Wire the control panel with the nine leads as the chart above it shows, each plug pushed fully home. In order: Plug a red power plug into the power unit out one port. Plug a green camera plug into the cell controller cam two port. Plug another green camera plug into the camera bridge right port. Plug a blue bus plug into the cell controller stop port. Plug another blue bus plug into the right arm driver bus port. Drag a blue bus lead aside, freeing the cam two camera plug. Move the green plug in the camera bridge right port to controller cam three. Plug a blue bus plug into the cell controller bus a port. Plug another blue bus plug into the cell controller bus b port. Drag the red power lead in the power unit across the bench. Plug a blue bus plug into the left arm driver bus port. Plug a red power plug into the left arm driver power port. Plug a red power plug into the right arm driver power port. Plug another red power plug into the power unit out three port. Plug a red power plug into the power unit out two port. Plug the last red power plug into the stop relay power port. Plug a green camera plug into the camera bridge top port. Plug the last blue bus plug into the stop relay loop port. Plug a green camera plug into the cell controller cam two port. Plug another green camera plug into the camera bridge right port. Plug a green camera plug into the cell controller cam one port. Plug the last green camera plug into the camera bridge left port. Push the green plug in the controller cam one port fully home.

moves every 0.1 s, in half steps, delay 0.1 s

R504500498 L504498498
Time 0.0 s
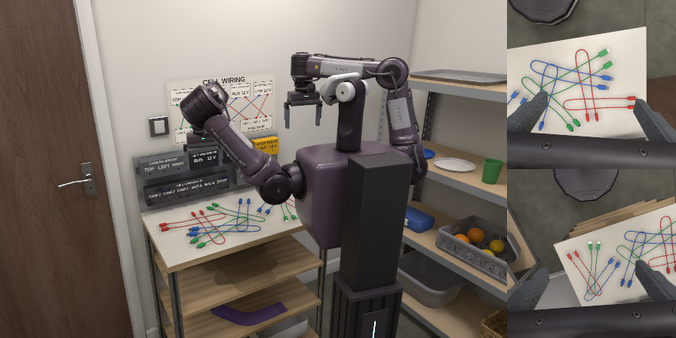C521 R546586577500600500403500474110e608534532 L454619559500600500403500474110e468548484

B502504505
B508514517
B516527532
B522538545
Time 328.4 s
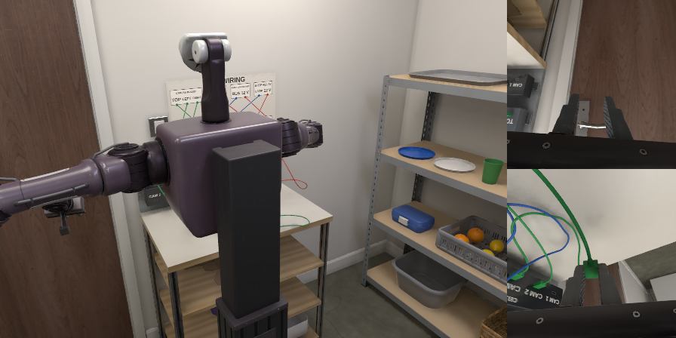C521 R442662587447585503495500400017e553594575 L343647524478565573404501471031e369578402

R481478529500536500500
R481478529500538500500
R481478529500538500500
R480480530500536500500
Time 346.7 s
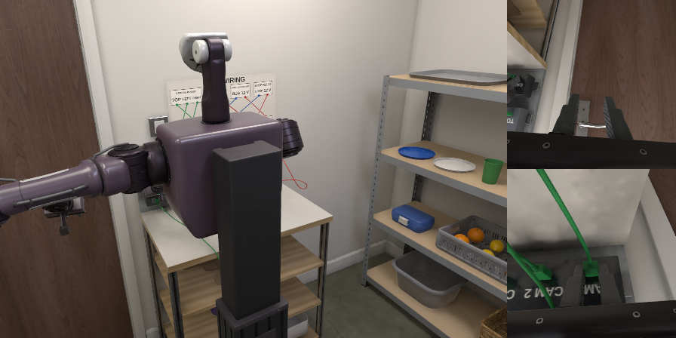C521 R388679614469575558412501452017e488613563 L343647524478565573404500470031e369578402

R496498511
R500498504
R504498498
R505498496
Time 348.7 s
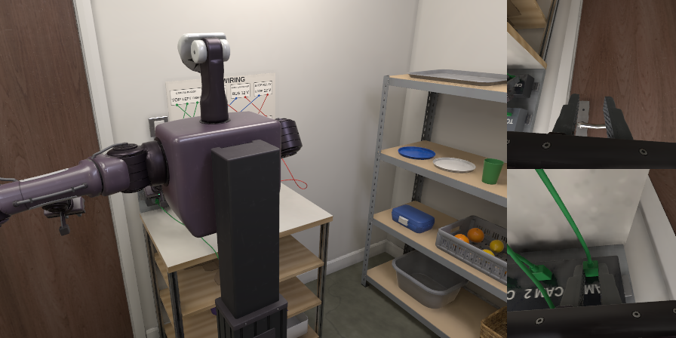C521 R388679614468575559412500452017e490614564 L343648524478565573404501471031e369578402

hold
hold
hold
hold
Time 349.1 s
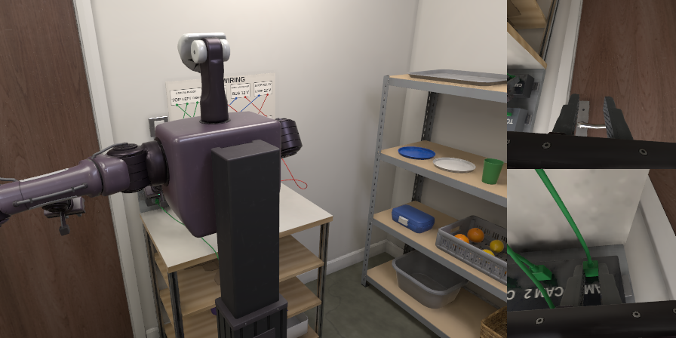C521 R388679614468575559412500452017e490614564 L343648524478565573404501470031e369578402

hold
hold
hold
R505498496500500500514
hold
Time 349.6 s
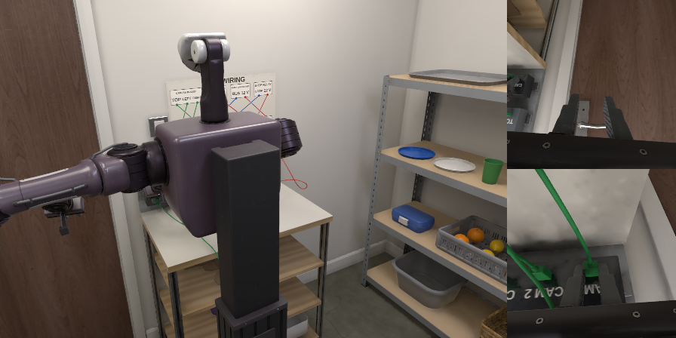C521 R388679614468574559412500452017e490614564 L343648524478565573404501470031e369578402

hold
hold
hold
hold
R506496494 L506498501500502500493
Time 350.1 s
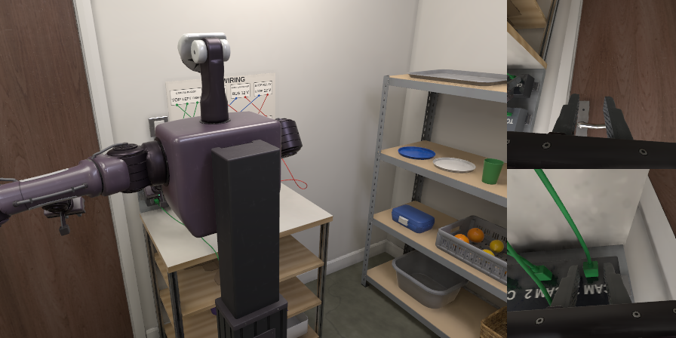C521 R388679613468574559412500452031e490614564 L343647524478565573404501471031e369578402

R513488482e509498508 L515500506498510499500
R522478464 L525502509496520500500
R533472445 L536502514496526500500
R543474428 L543502518494532499500
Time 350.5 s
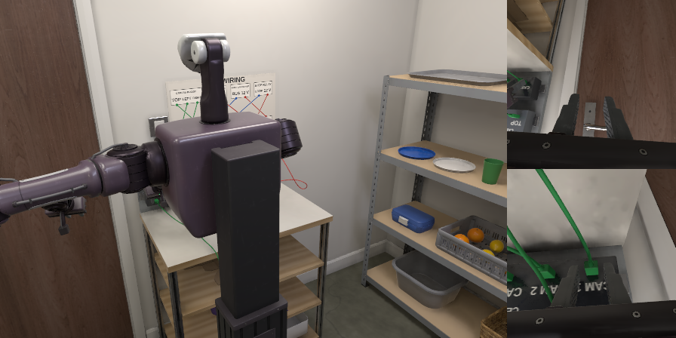C521 R391676608468574559412500452031e497616566 L346648526486566574402500480029e368578404

R549476418 L546502519493536501500
R553478415e544534491 L548504520493536501500
R556480414e541536484 L548504520493536501500
R558480422500500500500e541540480 L546502519492538502500
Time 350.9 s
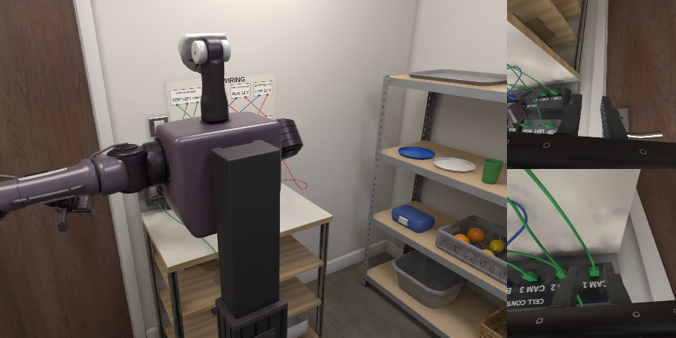C521 R402671590468574559412500452031e508624564 L356649530505570571400500507024e363578410

R565480443500498500500e547536478 L547504518492538502500
R573480468502498501500 L548504520492536502500
R584480497502498501500 L550504521494536503500
R591480522503496499500 L548504520494536503500
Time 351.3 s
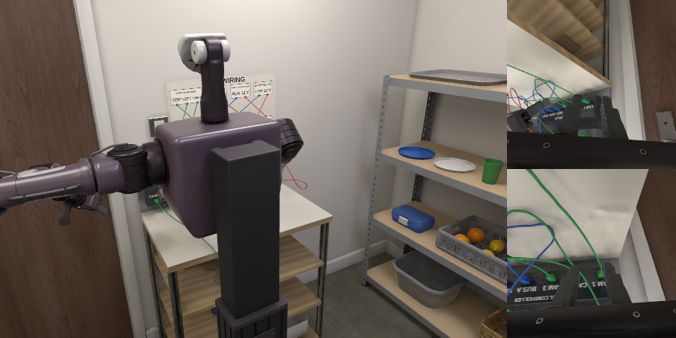C521 R417666580466574558413499450031e522630561 L366650535523574563406500535024e358579420

R595480535504494500500 L548504520494536503500
R596480541503494502500e604452523 L546502519494538503500
R596478541503494502500 L546504519493538505500
R595478540503494502500 L546504519494536506500
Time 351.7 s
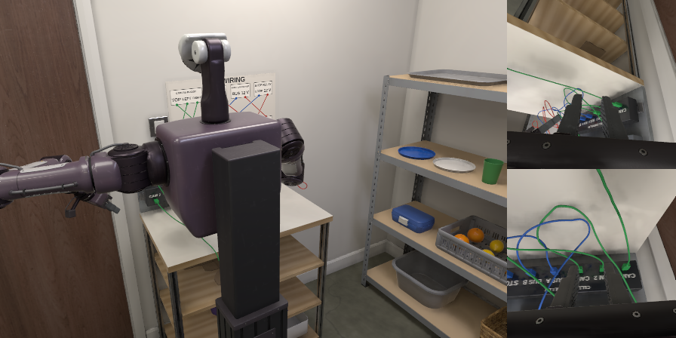C521 R437662588463572559415500447031e545621565 L376651540538578550420500560024e354579433

R595480540503494502500 L546504519494536506500
R596478541503494502500 L547504518494536506500e492492576
R597478539502494504500e603408473 L549504519496536507500e496488576
R596478541504494505500e593404461 L550506517496536507500
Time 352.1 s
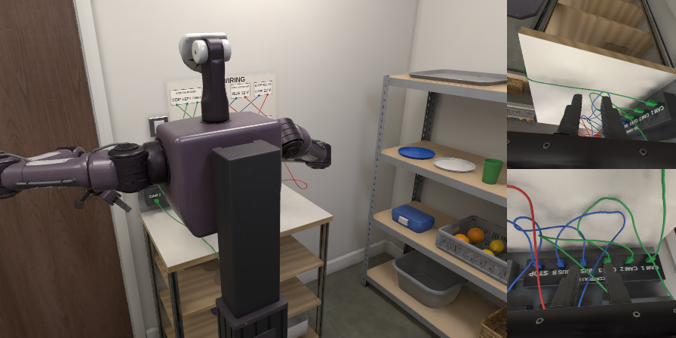C521 R457658597459570559418500443031e569603562 L386653545546581535439500580024e352577448

R595478540505494503500 L552510509496536507500
R595480540503494502500 L554516506496536507500
R595478540503494502500 L556518502498536508500
R593480539503494502500 L558520499498538508500
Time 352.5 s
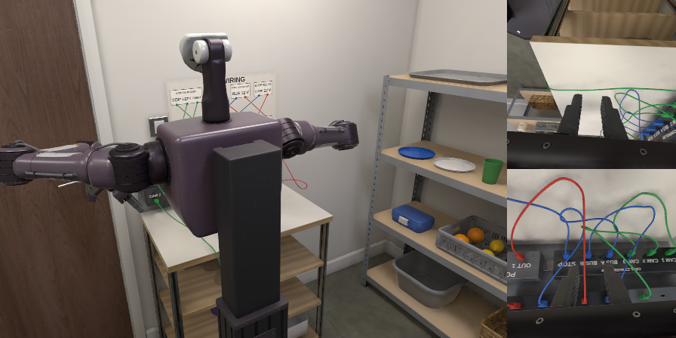C521 R478653607455567559421500439031e585582551 L397656547549585519464500593024e353576463

R589480537502494504500 L559520497498538508500
R578482533502494504500 L559522497498536508500
R563484527503496502500 L559522497500536509500
R544490516 L559522497501536510500e528490569
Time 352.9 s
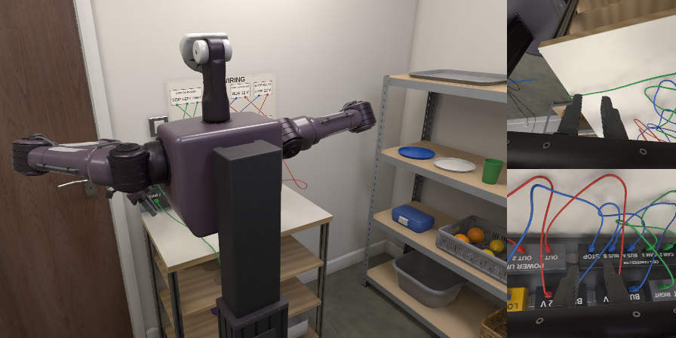C521 R496649615451565558424499435031e590566541 L411661547547588504492500600024e357576478

R522496506502498501500 L558520499501536510500
L558520499501536510500
L558520496502536508500
L558520496502536508500
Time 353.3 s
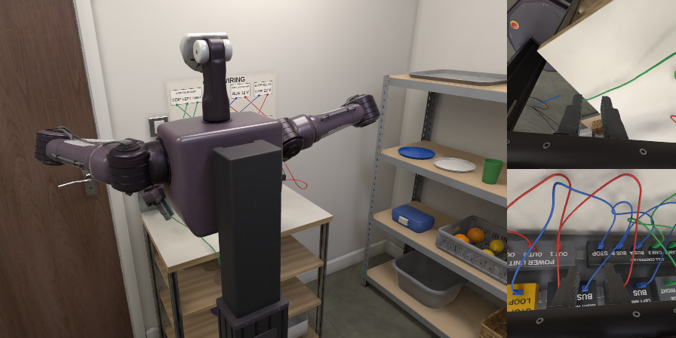C521 R501648617449564558424500434031e590564540 L424666548540591492520500598024e364575493

L558520496502536508500
L559520497504536509500
L558520499505536507500
L558522499505536507500
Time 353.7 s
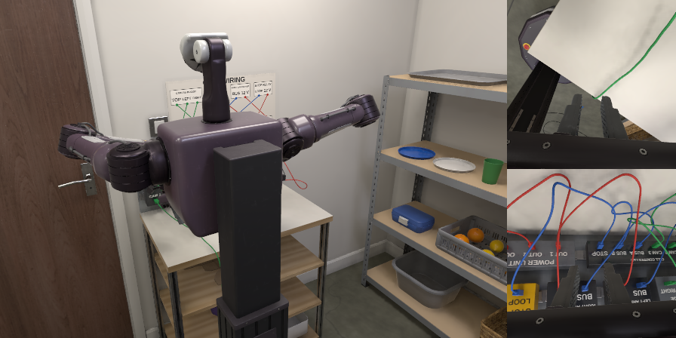C521 R500648617450564558424500435031e590564540 L437670548530594484546500589024e375575506

L557522498505536507500
L556522495506534506500
L551526495506530506500
L543534492504524505500
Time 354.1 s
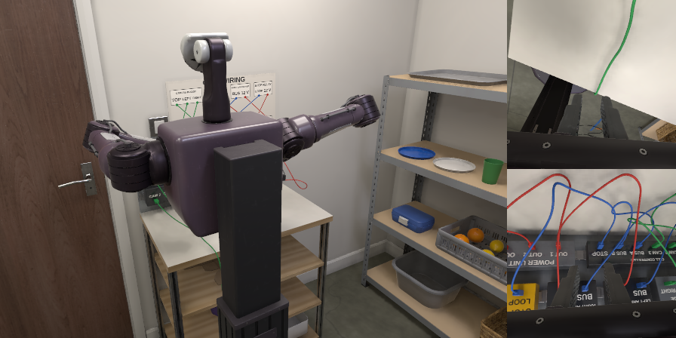C521 R500648617450564558424499435031e590564540 L449676548521596480568500573024e389576515

L531540490503516502500e540516523
L521540491504510500500e528518516
L510536490e517520510
L506526490
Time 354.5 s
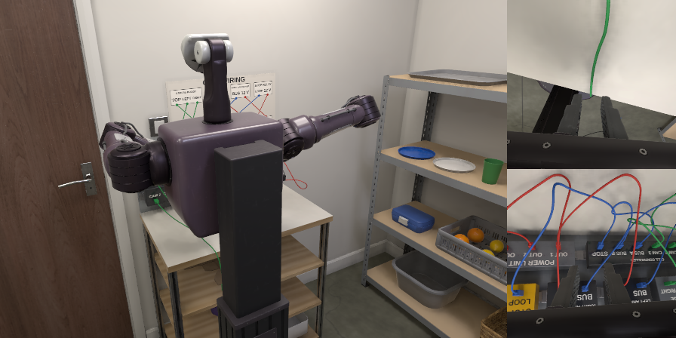C521 R500648617449564558424499435031e590565540 L456684547517597480576500565024e395580519

R499498497 L501512494
hold
hold
hold
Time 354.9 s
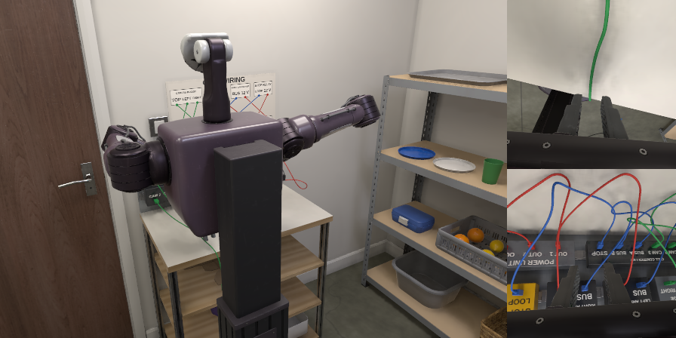C521 R500648617449564558424499435031e590565540 L456687546517597481576500565024e395581519

hold
hold
R498498496
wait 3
L499508493
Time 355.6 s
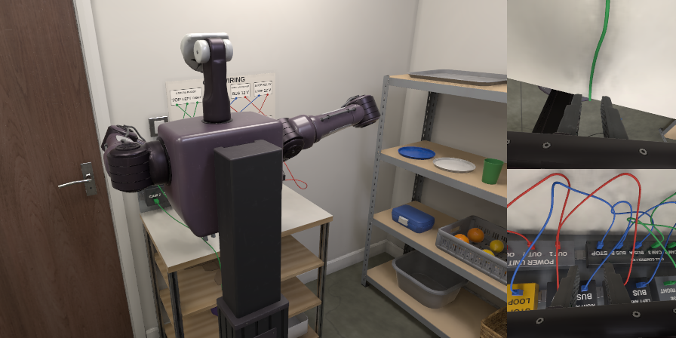C521 R500648617449564558424499435031e590565540 L456687546517597481576500565024e395581519

L501518489
L504526489
L504530489
L504530489
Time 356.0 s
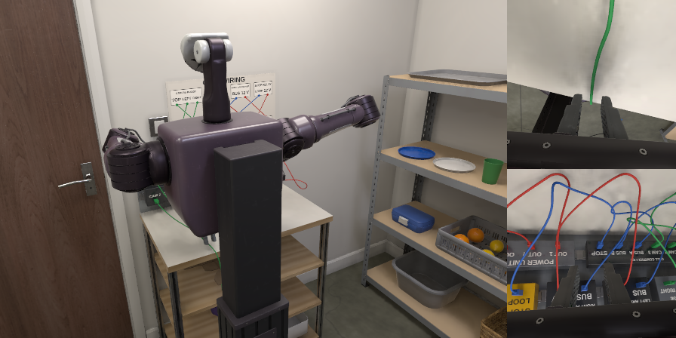C521 R500648617449564558424499435031e590565540 L457693544517597480576500565024e396585519

L503526490500500500500
L501518494
L501512494
hold
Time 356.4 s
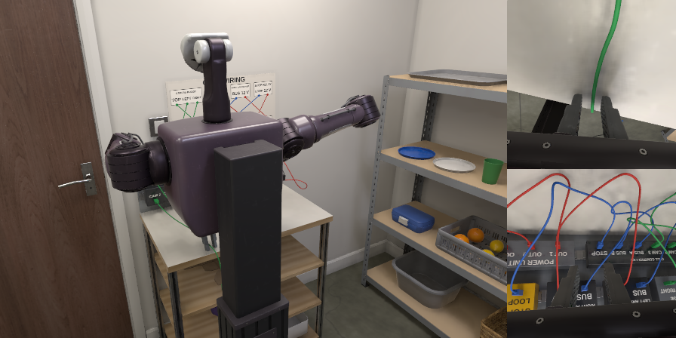C521 R500648617449564558424499435031e590565540 L458697543517597480576500565024e397588519

hold
L501498498500500500476
hold
L499500497
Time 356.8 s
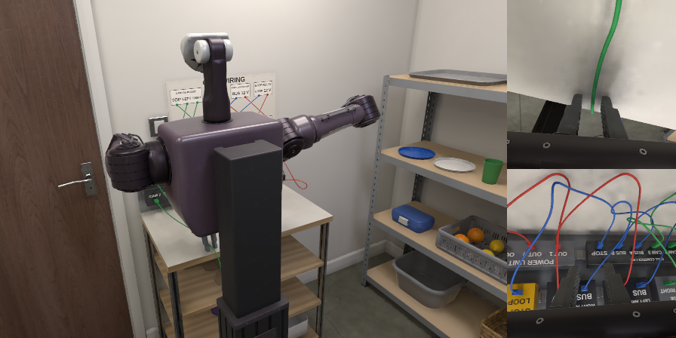C521 R500648617449564558424500435031e590565540 L458697543517597480576500565021e397588519

hold
hold
hold
hold
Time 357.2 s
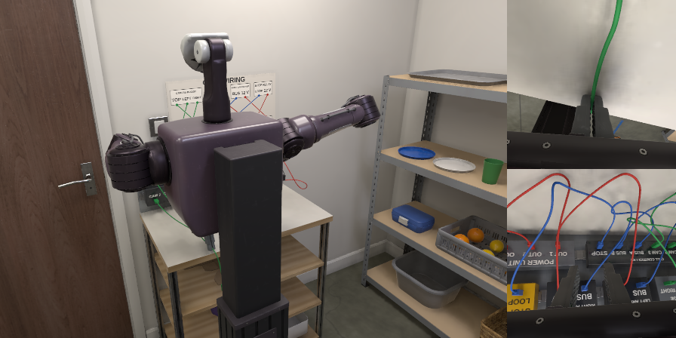C521 R500648617449564558424500435031e590565540 L458698543517597480576500565003e397588519

hold
L499484497
L503468495500498500500
L504452493500496500500
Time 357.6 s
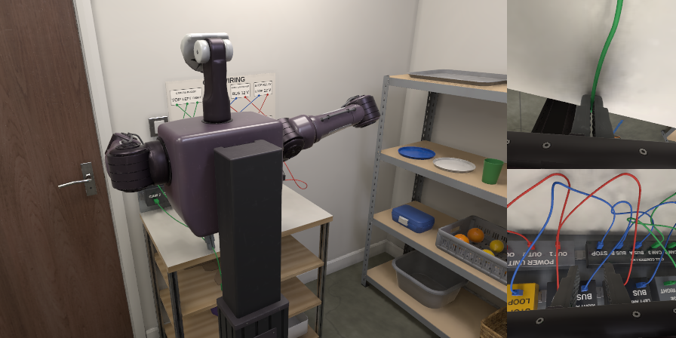C521 R500648617449564558424499435031e590565540 L458694543517597480575500566003e396586519

R500498496 L503442490500494500500
L503432490500492500500
L506426490499490497500
L502420492498488496500e476458489
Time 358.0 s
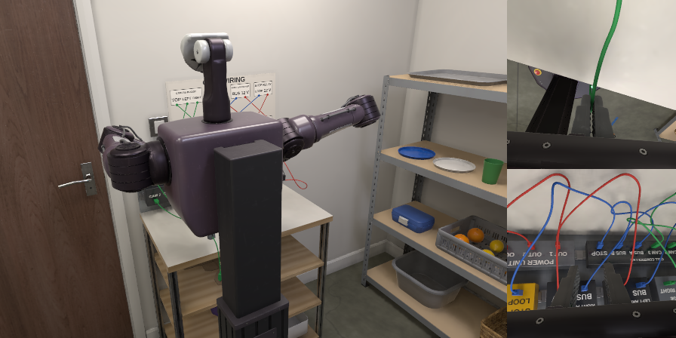C521 R500648617449564558424499435031e590565540 L459680541519597482571500570003e391579517

L501418494495486497500
L501416494495484497500
L502418492496484495500
L503422495495484493500
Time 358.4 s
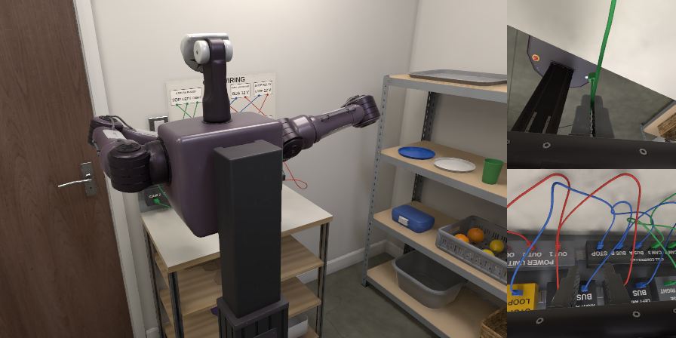C521 R500648617449564558424499435031e590565540 L459662541523596482562500578003e385571513

L504428500494484494500
L504444514496482495500
L505462528498480496500
L505478544498478496500
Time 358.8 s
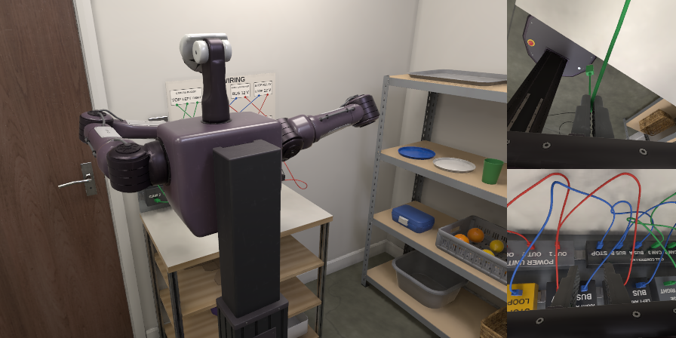C521 R500648617449564558424500435031e590564540 L459650545529594483550500586003e383567511

L499492559498476499500
L494502568500476500500
L492506571502476501500
L494504572503476499500e531500518
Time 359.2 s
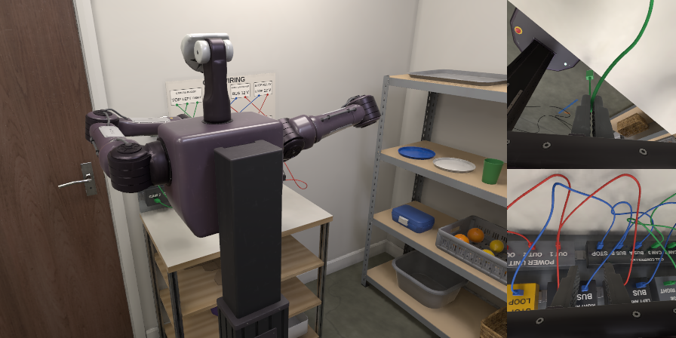C521 R500648617450564558424499435031e590565540 L458649560532594488534501594003e387568514

L494502570503476499500
L496502564502476501500
L495502557500478500500
L496500548500482500500
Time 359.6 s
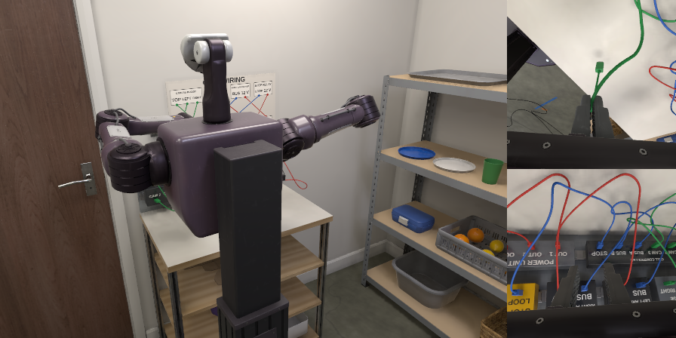C521 R500648616449564558424499435031e590565540 L457650575534594494517501599003e393569517

L496500535502488501500
L497500517503494499500
hold
hold
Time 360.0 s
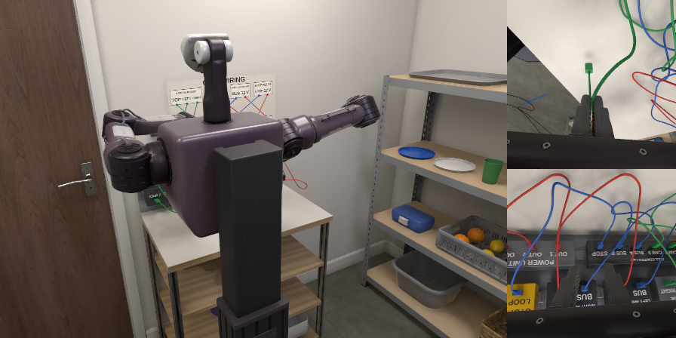C521 R500648617449564558424499435031e590565540 L457651580534594496511500599003e396570519

hold
hold
hold
hold
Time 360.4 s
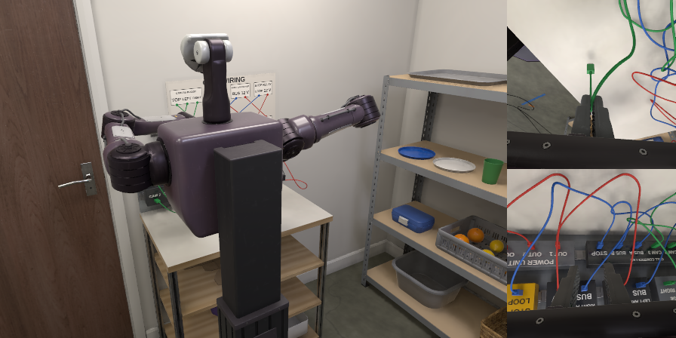C521 R500648617449564558424500435031e590565540 L457650580534594496511500599003e396570519

hold
hold
hold
hold
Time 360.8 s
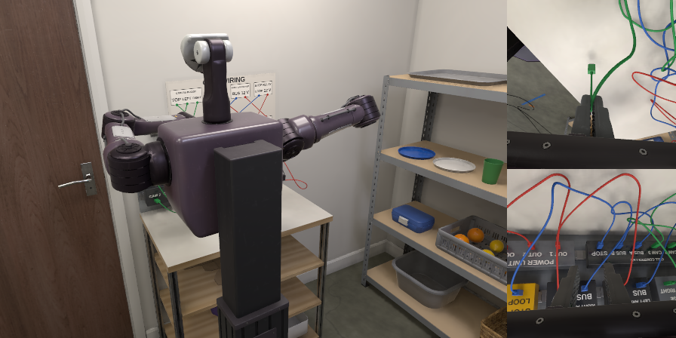C521 R500648617449564558424500435031e590565540 L456650580534594496511500599003e396570519

hold
L499510493500492500500
L498522487500482500500
L494532483500476500500
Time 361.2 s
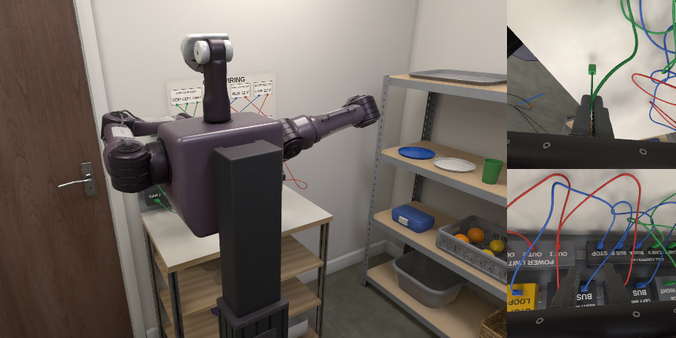C521 R500648617449564558424499435031e590565540 L456653579534594498505500600003e394572518

L489538480500474500500
L480544482500480500500
L470546483500486500500
L462546485500492500500
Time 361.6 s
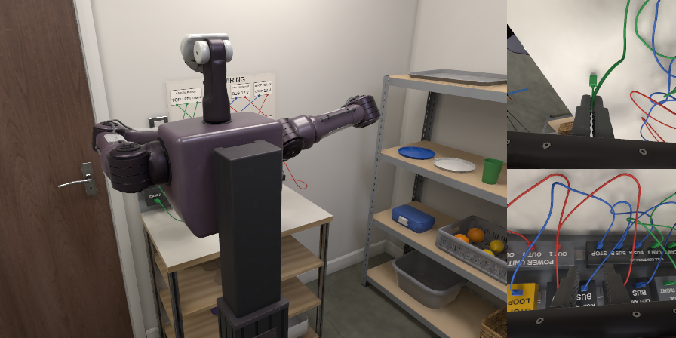C521 R500648616449564558424499435031e590565540 L452663576534594503489500599003e387579514

L458544485500496500500
L457544487500498500500
L456546484502498501500
L456544484502496501500e482512487
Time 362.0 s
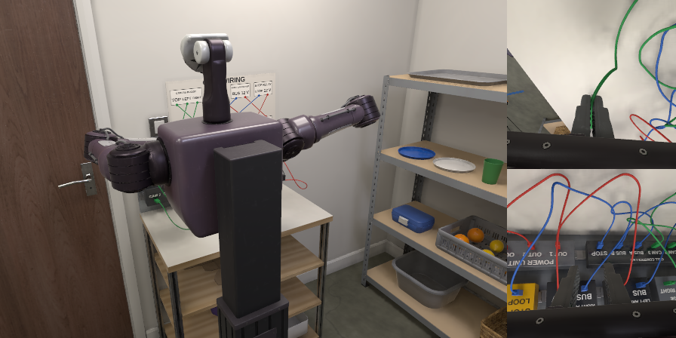C521 R500648617449564558424499435031e590565540 L443673573534594504487500599003e381584510

L458544485500496500500e484514484
L457544487500496500500
L457546487
L460544486500498500500
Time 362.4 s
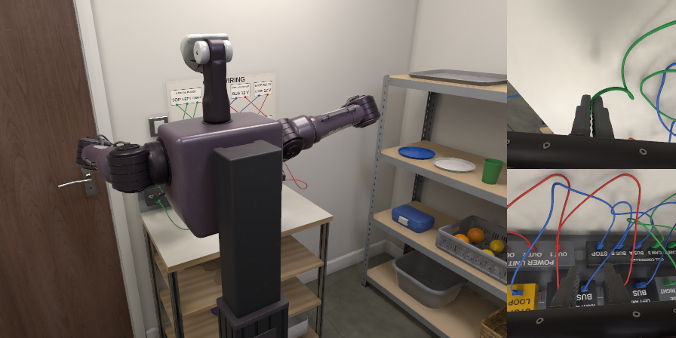C521 R500648617449564558424499435031e590565540 L434683571533594505484500599003e378588507

L461544487500496500500
L466542487
L471538490502496501500
L479530493
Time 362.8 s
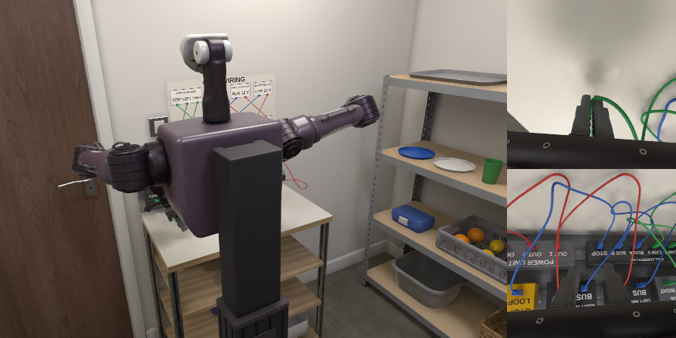C521 R500648617449564558424500435031e590565540 L426693569533594506482500598003e376592504

L487522495500498500526
L493512496
hold
hold
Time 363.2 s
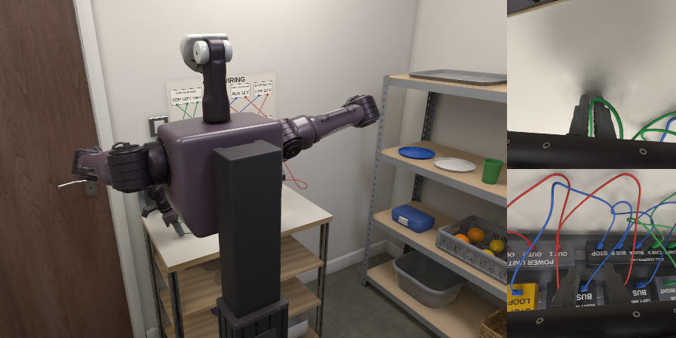C521 R500648617449564558424499435031e590565540 L425696568533594506481500598021e376594503

hold
hold
L501496498
L505484498501500498500
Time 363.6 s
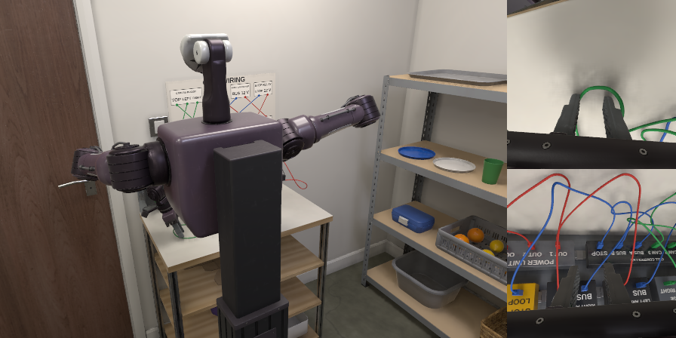C521 R500648617449564558424500435031e590565540 L425696568533594506481500598029e376594503

L512472500502500497500
L521462503501500494500
L536460505500500491500
L554464510502500488500e510494510
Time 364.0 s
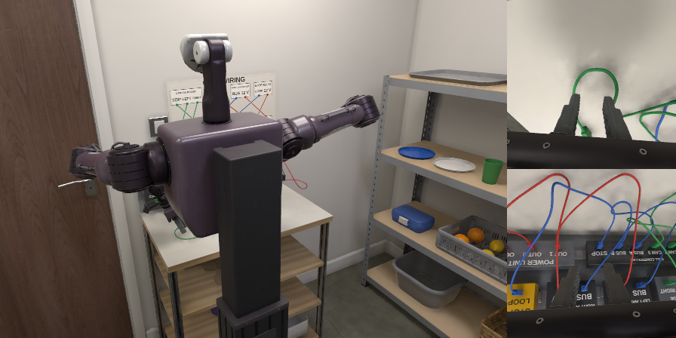C521 R500648616449564558424500435031e590565540 L430688569537593507481500598029e375592503

L569470512503500486500e515500513
L578478517503498483500e524514518
L582488517503498483500e531522522
L576498516502498488500e533524519
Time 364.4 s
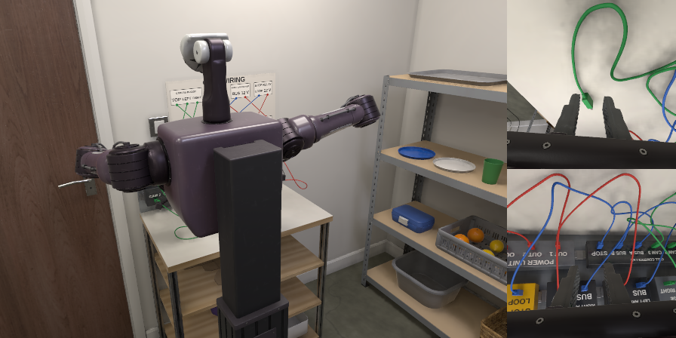C521 R500648617449564558424500435031e590564540 L446684573548587509480501598029e379594506

L565504511503498490500e532520521
L547510506
L532508504
L516506500501500498500
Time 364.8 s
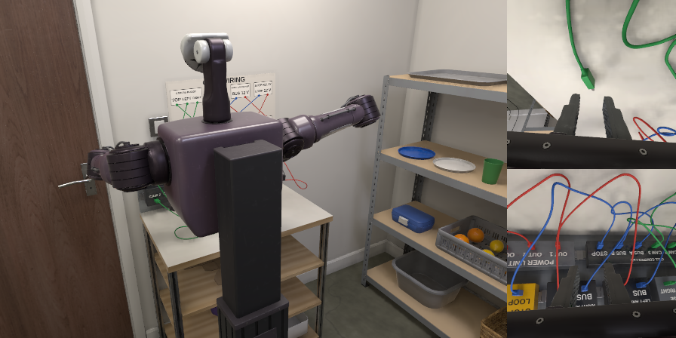C521 R500648617449564558424499435031e590565540 L457686576551585511479500598029e385597510

hold
hold
hold
L496498495501492498494
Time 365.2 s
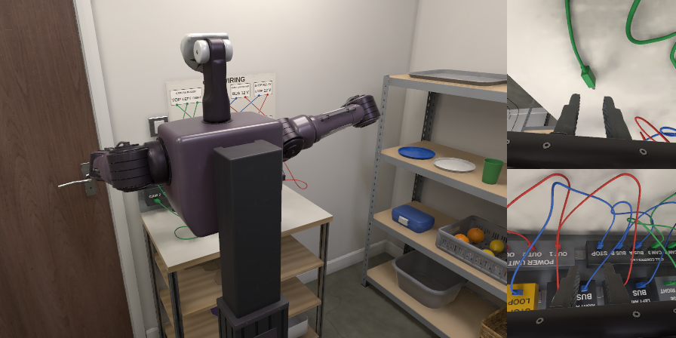C521 R500648617449564558424500435031e590565540 L458686576552585511479500598029e385598510

L493500492501482494500
L491504488503474490500
L487506486504468489500
L487504486507464488500
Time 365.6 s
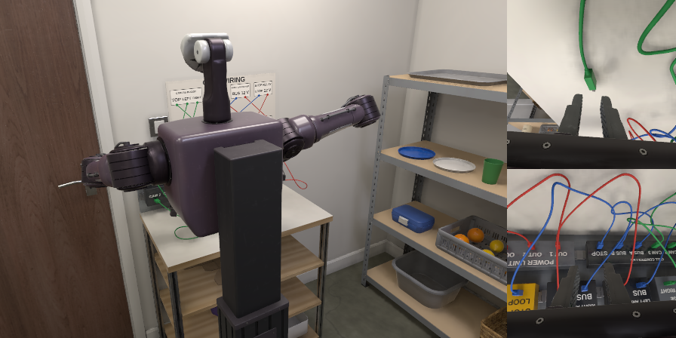C521 R500648617449564558424499435031e590565540 L456687574554581522462500592023e378603502

L489506487507466488500
L494514490506472490500
L500520496504480493500
L506526501502488497500
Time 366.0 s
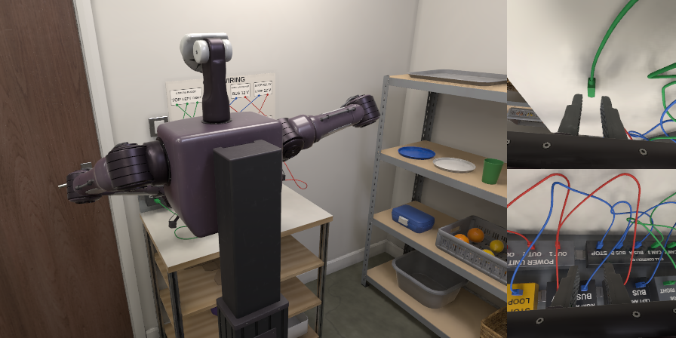C521 R500648616449564558424500435031e590565540 L455690573553576537443500582023e373609493

L509530505
L510526503
L506516501
L501508498
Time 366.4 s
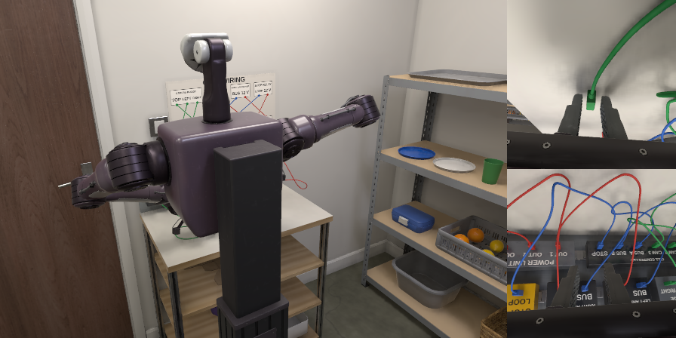C521 R500648617449564558424499435031e590565540 L457696574553576538441500581023e376613493

hold
hold
L499498497502500501477
hold
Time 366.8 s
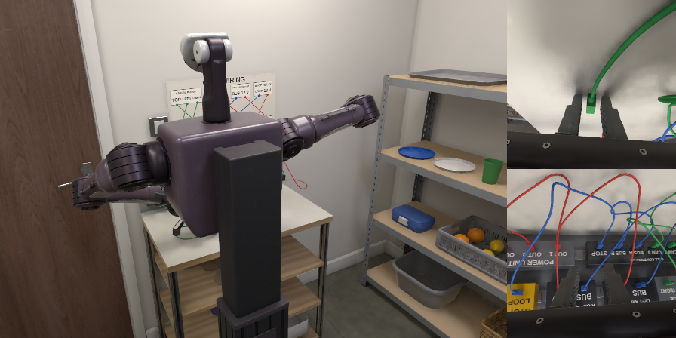C521 R500648617449564558424500435031e590565540 L457696574552576539441500581023e376613493

hold
hold
hold
hold
hold
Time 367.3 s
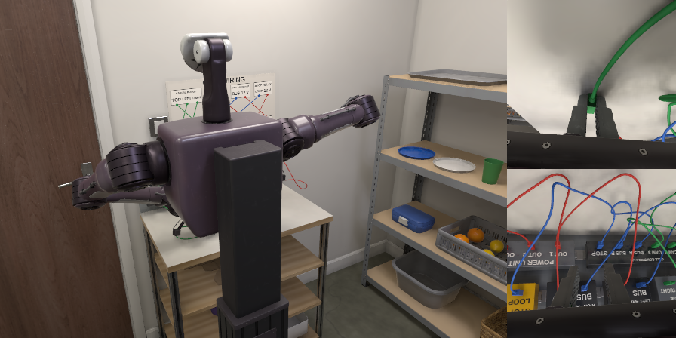C521 R500648617449564558424500435031e590565540 L457696574552576539441499581010e376613493

hold
L498484496
L496466495e487480502
L491452495498498499500e484474500
L490448494496496495500e483476497
